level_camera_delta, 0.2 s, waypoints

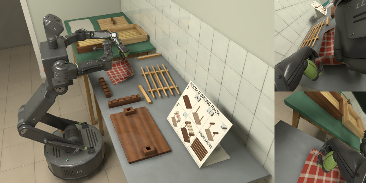R -288 1132 1986, 5 98 -17, -14 18 97, 0, tips 17 38 106, 19 55 107, 7 45 63, -10 43 56, -22 42 51. L -156 1127 2032, 6 98 -16, -68 16 71, 0, tips 18 -39 106, 19 -54 108, 7 -45 63, -10 -43 56, -22 -42 51. Base. Camera 1166, -2 59 81, 100 3 0

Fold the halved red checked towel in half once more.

R496518513498500498500t501508496i501493497m500500500r500500500l500500500 L496518513497500499500t501492496i501507496m500500500r500500500l500500500
